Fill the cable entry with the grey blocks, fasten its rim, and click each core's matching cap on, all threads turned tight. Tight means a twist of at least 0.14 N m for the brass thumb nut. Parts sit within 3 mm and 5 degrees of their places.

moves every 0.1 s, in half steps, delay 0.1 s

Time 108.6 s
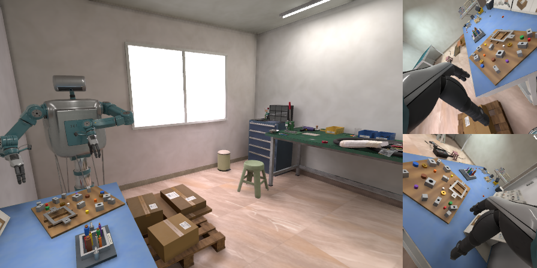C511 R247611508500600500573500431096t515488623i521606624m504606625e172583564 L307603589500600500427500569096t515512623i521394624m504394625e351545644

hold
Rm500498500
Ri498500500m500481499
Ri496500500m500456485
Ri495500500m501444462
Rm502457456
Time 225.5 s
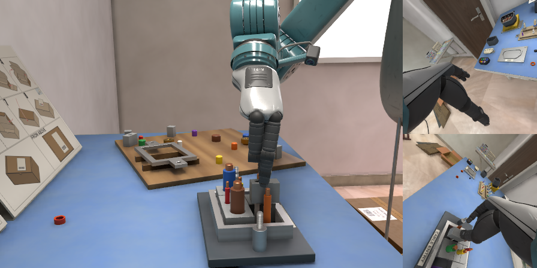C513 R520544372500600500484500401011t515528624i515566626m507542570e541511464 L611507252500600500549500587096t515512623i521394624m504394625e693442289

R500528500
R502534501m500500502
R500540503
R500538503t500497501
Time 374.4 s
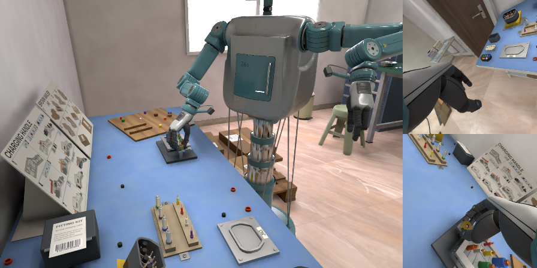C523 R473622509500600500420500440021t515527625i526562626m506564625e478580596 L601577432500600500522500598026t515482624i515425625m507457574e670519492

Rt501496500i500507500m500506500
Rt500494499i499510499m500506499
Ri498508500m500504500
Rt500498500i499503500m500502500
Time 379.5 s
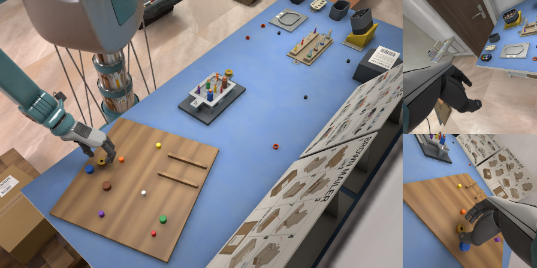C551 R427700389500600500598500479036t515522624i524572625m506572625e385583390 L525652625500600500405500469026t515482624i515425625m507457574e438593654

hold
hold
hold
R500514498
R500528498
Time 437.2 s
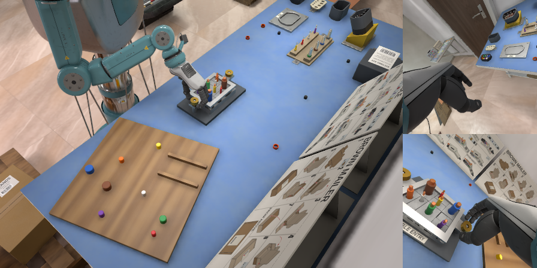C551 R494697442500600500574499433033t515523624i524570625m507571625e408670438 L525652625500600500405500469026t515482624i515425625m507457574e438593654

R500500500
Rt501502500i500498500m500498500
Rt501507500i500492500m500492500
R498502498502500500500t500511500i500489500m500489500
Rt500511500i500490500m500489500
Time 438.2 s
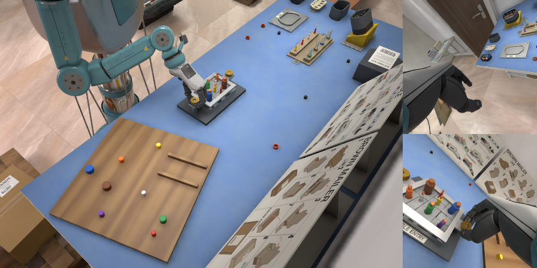C551 R494697441500600500574500433018t515529624i524563626m506561625e407670438 L525652625500600500405500469026t515482624i515425625m507457574e438593654

Rt503528489i497483494m499488495
hold
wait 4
R500500498500528500500
R500500498500550500500
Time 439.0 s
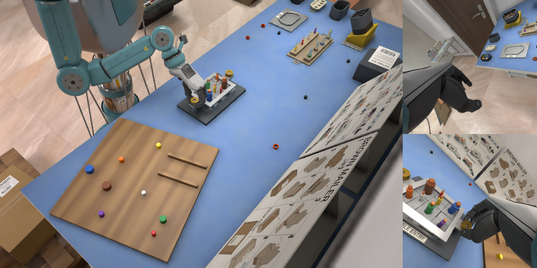C551 R494697441501600500573500432017t515530624i524563626m506561625e407670438 L525652625500600500405500469026t515482624i515425625m507457574e438593654

R500500500500538502500t504532487i497482493m499487494
Rt507535484i497481492m499484492
Rt509537482i496480492m499482491
Rt510537483
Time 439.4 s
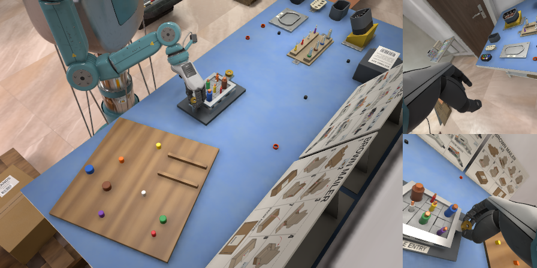C551 R494697442500600501556501417016t511531624i525561625m505561625e412671446 L525652625500600500405500469026t515482624i515425625m507457574e438593654

Rt510536483m500483492
hold
R498500498500504500500t510535484i497481492m501484492
R498500498500522500500t510534485
R498500498500538500500
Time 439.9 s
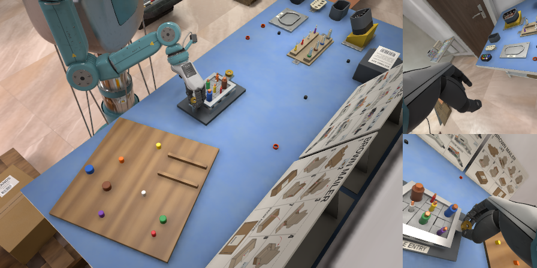C551 R494697442500600501556500417016t511531624i523562625m506561625e412671446 L525652625500600500405500469026t515482624i515425625m507457574e438593654

R498500498500530500500t511533486i497482493m498485493
R498500498i497483494
Rt515531487i497484494
hold
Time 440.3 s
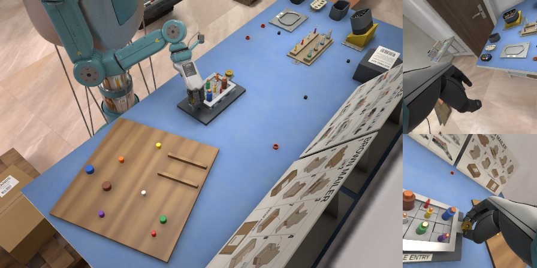C551 R494697442501600501540500408015t508531623i524560625m506562625e415672451 L525652625500600500405500469026t515482624i515425625m507457574e438593654

hold
R498500498500524502500t516530488m500485493
R498500498500542502500
R498500498500532500500t517530488
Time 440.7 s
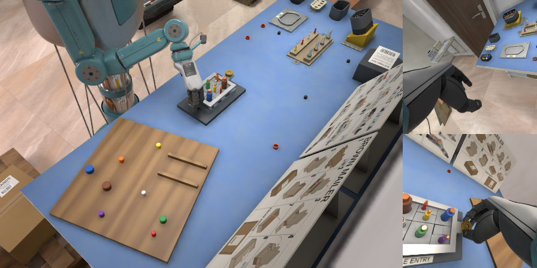C551 R494697441500600501530500405015t509531623i525560625m505562625e416672452 L525652625500600500405500469026t515482624i515425625m507457574e438593654

Rm500487494
Rt519529488
hold
hold
Rt514522493i497488496m500491496
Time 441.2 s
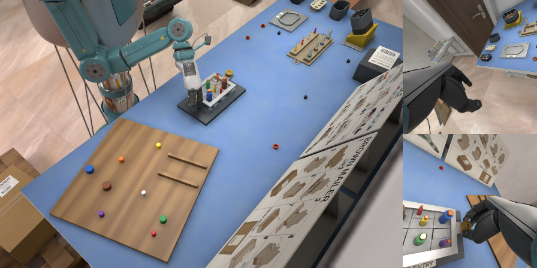C551 R494697441500600500522500402014t508531623i525560625m506560625e419672456 L525652625500600500405500469026t515482624i515425625m507457574e438593654

Rt506507499i499496499m500497499
Rt500499500i500501500m500501500
Rt500499500i499502500m500501500
Rt501499500i499502500m500502500
Rt501498500i500502500m500502500
Rt503495500i500506500m500506500
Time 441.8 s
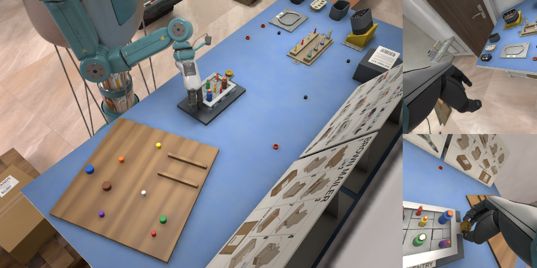C551 R494697441500600500521500402019t507529624i525563626m506563625e419672456 L525652625500600500405500469026t515482624i515425625m507457574e438593654

Rt506492500i500510499m500508500
Rt507494500i499508499
Rt505498501i499504500
Ri499500500m501501500
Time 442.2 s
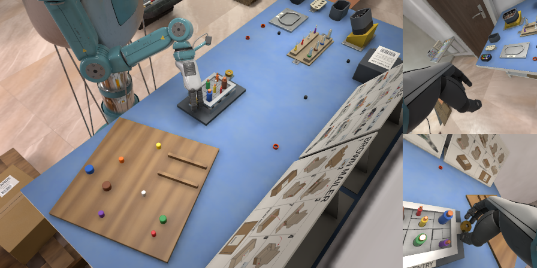C551 R494697441500600500521500402034t513522624i525572625m506570625e419672456 L525652625500600500405500469026t515482624i515425625m507457574e438593654

hold
Ri499499500
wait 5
Rt500499500i500501500m500501500
hold
hold
hold
R502484502
R504456506500496500500
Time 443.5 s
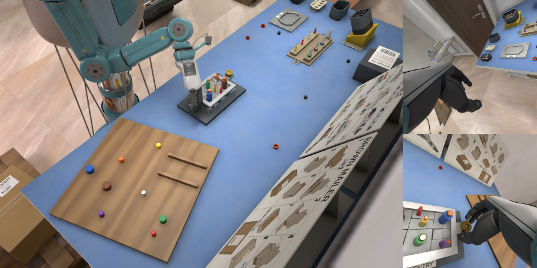C551 R494697441500600500521500402035t514522625i524572625m507572625e419672456 L525652625500600500405500469026t515482624i515425625m507457574e438593654

R521446523500474500500
R547456549500440502500e527492478
R560472567498416502500e522490467
R562488569500404500500e515488449
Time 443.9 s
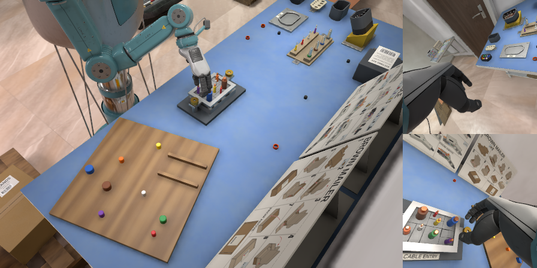C551 R501687449500600500549500413035t514522625i524572625m507572625e424670454 L525652625500600500405500469026t515482624i515425625m507457574e438594654

R558498565502400498500e516482431
R554502561502400500500e520478433
R556502563502402500500
R562502571502402500500
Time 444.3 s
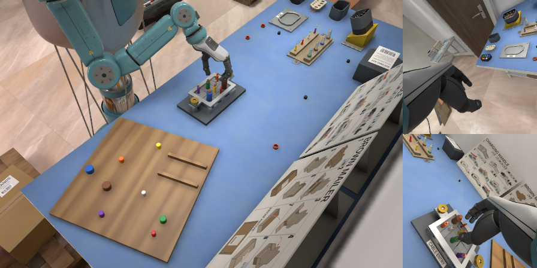C551 R513687462499600499594501467035t514522625i524572625m507572625e428667442 L525652625500600500405500469026t515482624i515425625m507457574e438594654

R556508565502416498500
R543520546502440498500
R526524527504466500500
hold
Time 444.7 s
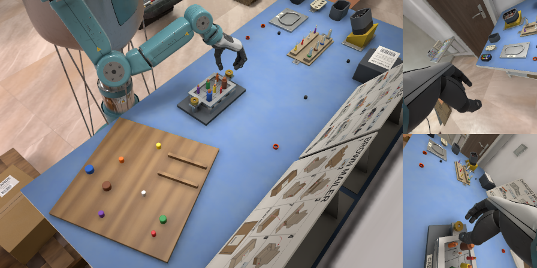C551 R523689474500600499598501520035t514522625i524572625m507572625e437661437 L525652625500600500405500469026t515482624i515425625m507457574e438594654

hold
R500500500
hold
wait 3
R502504502t501501500i500499500m500499500
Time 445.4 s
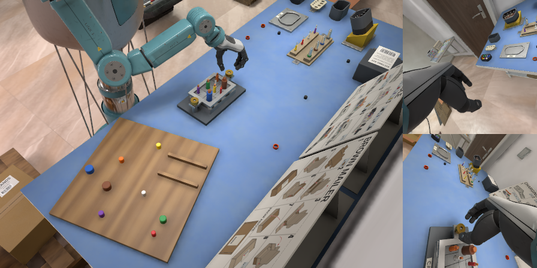C551 R524690475500600501597500522035t514522625i524572625m507572625e438661437 L525652625500600500405500469026t515482624i515425625m507457574e438594654

R502510502498498498500
R500518500
R500524500
R500528500
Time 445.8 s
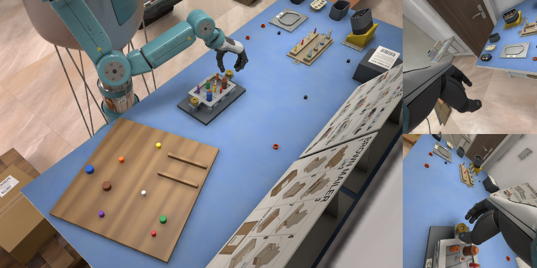C551 R524693475501600500597500523034t515522625i524571625m507571625e437661438 L525652625500600500405500469026t515482624i515425625m507457574e438594654

R500526500
R498516500
hold
hold
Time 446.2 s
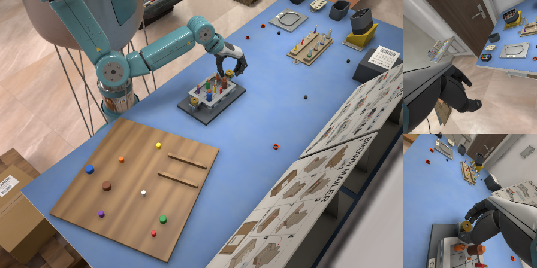C551 R524697475500600500597500523033t515522625i524571625m507571625e436662438 L525652625500600500405500469026t515482624i515425625m507457574e438594654

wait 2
R502500500500506502500t500506500i500496500m500495500
R502498500500510502500t500512500i500490500m500489500
Rt500512500i500489500m500488500
R500500500t500503499i500499500m500500499
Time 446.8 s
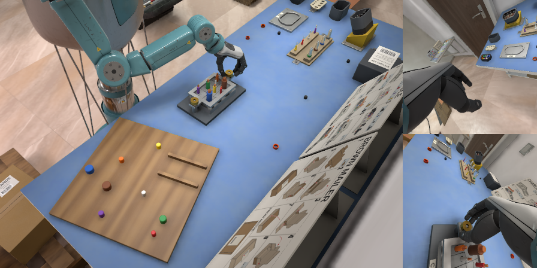C551 R524697475500600500598500520025t515527625i524567625m507566625e436662439 L525652625500600500405500469026t515482624i515425625m507457574e438594654

Rt502515494i499498498m499498497
Rt503530487i498490495m499491494
Rt505538482i498484494m499485493
Rt505535483i498484494
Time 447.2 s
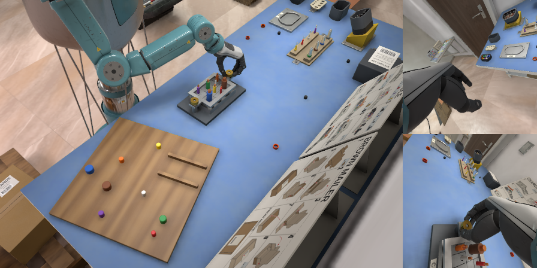C551 R523697475499600500598501519018t515530624i523564624m506563624e436663439 L525652625500600500405500469026t515482624i515425625m507457574e438594654

Rt505536482i497482493m499484493
Rt505536483i497482494
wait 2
R502498500502528498500
R502498500500550498500e498510532
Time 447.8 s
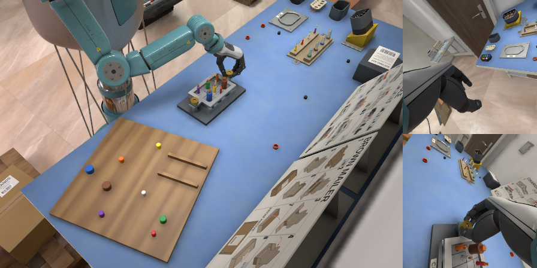C551 R523697475499600500599501517016t514531624i524563625m506561623e436663439 L525652625500600500405500469026t515482624i515425625m507457574e438594654

R504498500500540500500
R504498500
Rt511537482
hold
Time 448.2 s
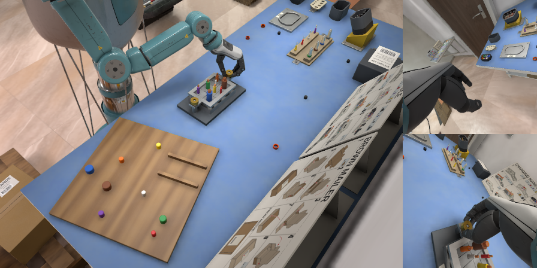C551 R523697475500600500600500495016t510531623i524562624m506562624e436664444 L525652625500600500405500469026t515482624i515425625m507457574e438593654

hold
R502498498500522500500t513537482m499483492e510496497
R502498498500540500500e518492501
R502498498500532500500
R502498496
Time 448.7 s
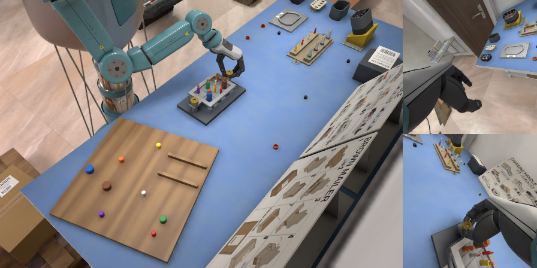C551 R523697476500600501598500481015t508532623i524561624m505563624e437663444 L525652625500600500405500469026t515482624i515425625m507457574e438594654

Rt518537482m500482491
hold
R502498498498502500500
hold
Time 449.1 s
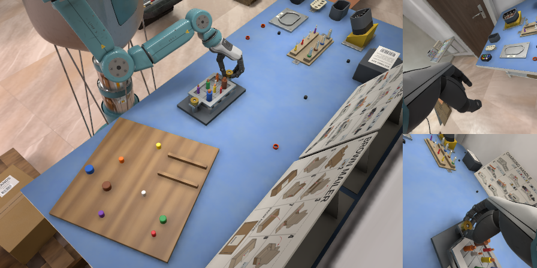C551 R523697475500600501597500476015t508532623i524561624m505562624e438663444 L525652625500600500405500469026t515482624i515425625m507457574e438593654

hold
R502498498500522500500t518537482i496484493e514492501
R502498498500540500500e521492513
R502498498500532500500t520537481
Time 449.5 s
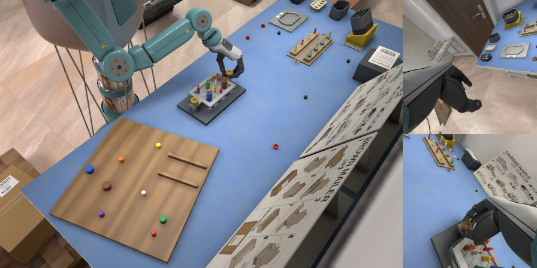C551 R523697475500600500596500471014t508532623i525561624m505562624e438663445 L525652625500600500405500469026t515482624i515425625m507457574e438593654

hold
R502498498500506500500
Rt523537481i496483492
hold
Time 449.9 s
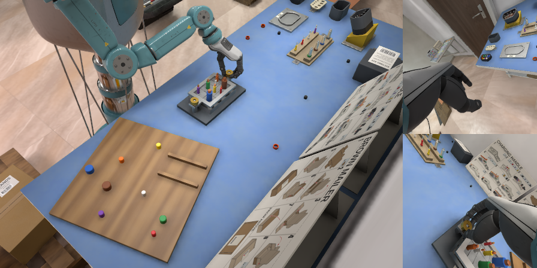C551 R523697475500600500591500458014t506533623i525561624m505561623e440662446 L525652625500600500405500469026t515482624i515425625m507457574e438593654

hold
Rt514520494i497491497m500492497
Rt499500500i500500501m500499500
Rt500499500i500501500m500501500
Rt501499500i500502500m500501500
Rt502499500i500503500m500502500
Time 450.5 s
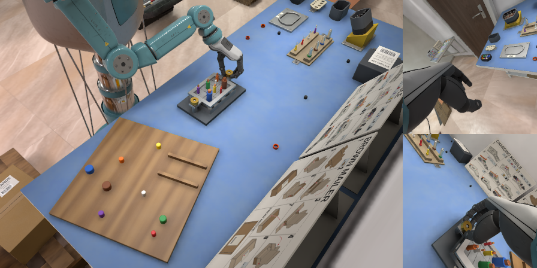C551 R524697475500600500591500458017t505530623i525562625m505562624e440662447 L525652625500600500405500469026t515482624i515425625m507457574e438593654

Rt501499500i500503500m500503500
Rt505492500i500508500m500508500
Rt508492501i499508501m501506501
Rt509493501i499505501
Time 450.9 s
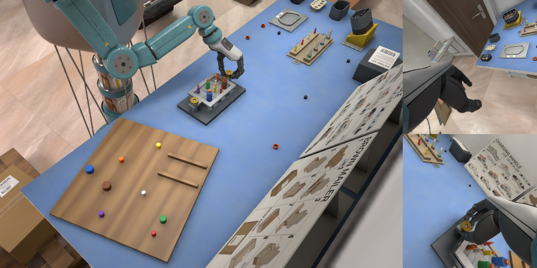C551 R524697475500600500590500457024t506527623i525566624m505566624e440662447 L525652625500600500405500469026t515482624i515425625m507457574e438593654

Rt505499501m501502501
Ri499499500
hold
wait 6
R500466500
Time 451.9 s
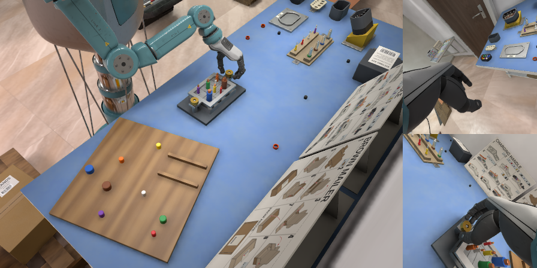C551 R524697475500600500590500457033t515522624i524571625m506570625e440662447 L525652625500600500405500469026t515482624i515425625m507457574e438593654

R500440500
R500454500
R500484500
hold
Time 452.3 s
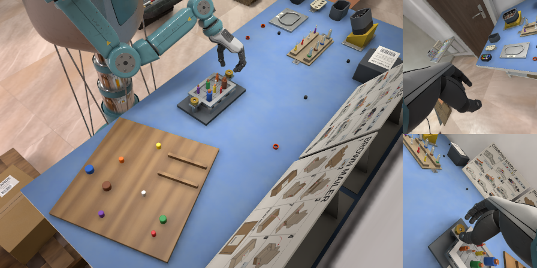C551 R524689475500600500590500457033t515522624i524571625m506570625e442661447 L525652625500600500405500469026t515482624i515425625m507457574e438593654

hold
hold
Rt500497501i499505502m500496498
Rt500486502i497517502m499483487
Rt500474500i496528500m499474468
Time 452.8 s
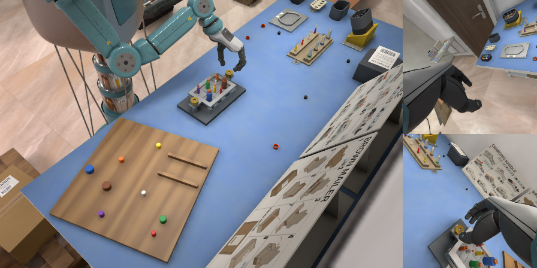C551 R524689475500600500590500457035t514521625i523574627m506568624e442661447 L525652625500600500405500469026t515482624i515425625m507457574e438593654

Rt501470498i495527497m500478458
Rt501477497i494519496m501489467
Rm501497482
hold
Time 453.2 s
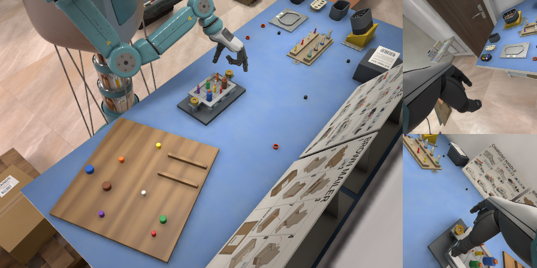C551 R524689475500600500590500457068t515490624i517604624m506543581e443661447 L525652625500600500405500469026t515482624i515425625m507457574e438593654

Rm500501495
R500498498t500506501i500493501
R495486486t500512502i500486502
R488472469t500516501i500483501e500490464
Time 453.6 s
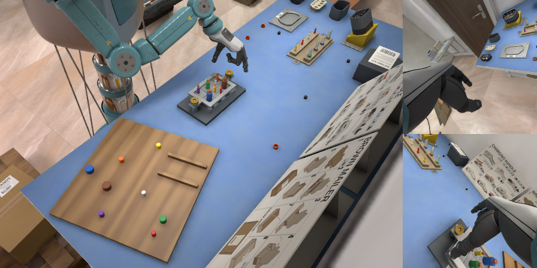C551 R524688475500600500590500457067t516491624i516601625m506544575e442661447 L525652625500600500405500469026t515482624i515425625m507457574e438593654

R474476433500502500500t500513500i500486500e480492437
R460492398500504500500t499510500i499488500e453498420
R451504379500506500500t499511500i499487500e433498416
R449508373500506500500t500514500i500488500
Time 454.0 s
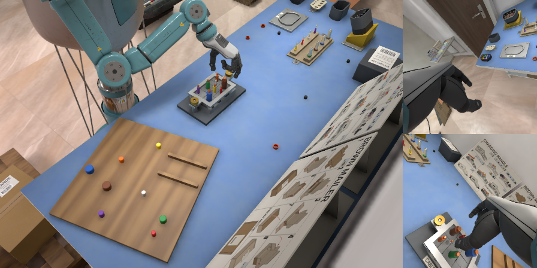C551 R517685458500600500589500455042t515507625i515583625m506544574e438660435 L525652625500600500405500469026t515482624i515425625m507457574e438594654

R451510373500508502500t500511500i500488500
R451510373500508502500t500509500i500488500
R451508373500508500500t500509500i500495500
R449508373500508500500t500510500i500495500
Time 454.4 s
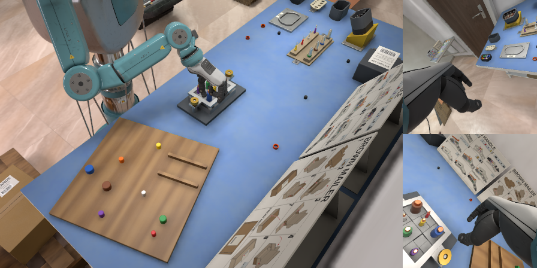C551 R507687431500600500587501451021t515520625i515569626m506544574e421657418 L525652625500600500405500469026t515482624i515425625m507457574e438593654

R449510373498510500500t501506498i501491498m500500499
R451510373498510500500t500501500i500498500m501500500e431452446
R451508373500510500500t500502500i500498500
R451508373500510500500t501515496i502489496m500500499
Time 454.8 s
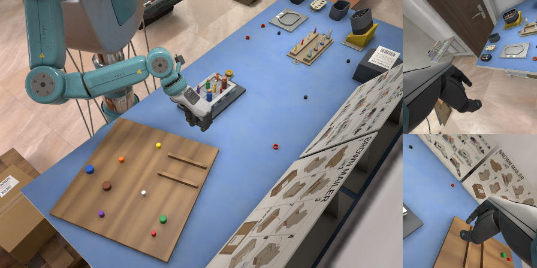C551 R496688403500600500583500445012t515526624i516563625m506544574e405649406 L525652625500600500405500469026t515482624i515425625m507457574e438594654

R451510373500510500500t500501500i500501500m499500500
R451510373500508500500t500499501
R451508373498508500500m500500501
R449508373498508500500i499503501
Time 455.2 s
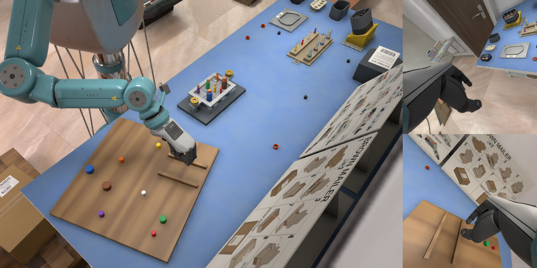C551 R486690376500600501580500440009t515530624i516563625m506544574e394638398 L525652625500600500405500469026t515482624i515425625m507457574e438594654

R449510373500508500500
R451510373500508500500
R453512378498506500500
R456516388498506500500
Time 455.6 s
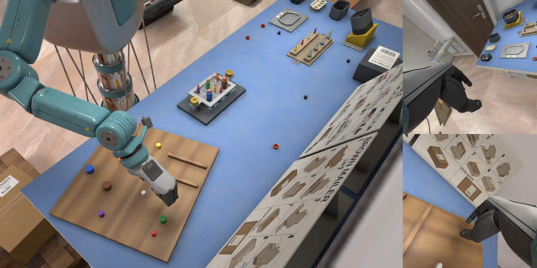C551 R475692348500600501576500435011t515529625i515565625m506544574e392631395 L525652625500600500405500469026t515482624i515425625m507457574e438594654

R468530422
R484542461
R495532486498502502500
hold
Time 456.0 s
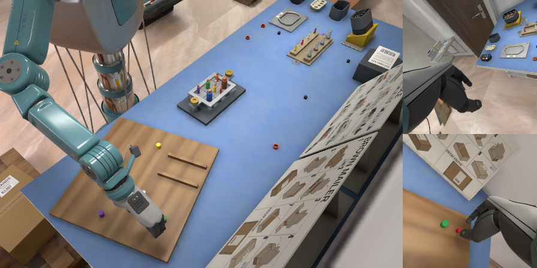C551 R470699334500600501575500434011t515529625i515565625m506544574e397632395 L525652625500600500405500469026t515482624i515425625m507457574e438594654

hold
hold
hold
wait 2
R498516502
